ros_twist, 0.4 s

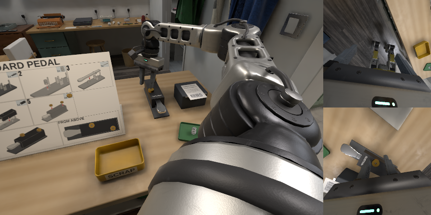R 409 -532 112, 9 14 -99, 100 0 9, 38. L 367 168 315, 0 0 -100, 0 -100 0, 110. Base. Head -61 40. Camera 81 -74 446, 37 -67 -64, -87 -49 0

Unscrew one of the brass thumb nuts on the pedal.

right_twist: {linear: {x: -0.006, y: -0.041, z: -0.016}, angular: {x: -0.27, y: 0.24, z: -0.68}}
right_gripper: {position: 0.038}
left_twist: {linear: {x: 0.000, y: 0.000, z: 0.000}, angular: {x: 0.00, y: 0.00, z: 0.00}}
left_gripper: {position: 0.110}
cmd_vel: {linear: {x: 0.000, y: 0.000}, angular: {z: 0.000}}
head: {pan: 0.00, tilt: 0.00}
